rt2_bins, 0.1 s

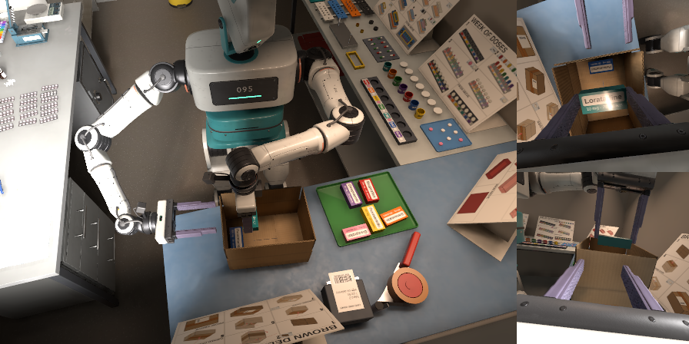R 443 -139 162, 2 100 0, 100 -2 -1, 76. L 471 -31 220, 0 0 -100, -100 0 0, 91. Base. Camera 886 -30 1086, -54 5 -84, 11 99 -1

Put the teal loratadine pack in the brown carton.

0 128 128 128 128 128 128 104 128 128 112 128 128 128 78 128 128 128
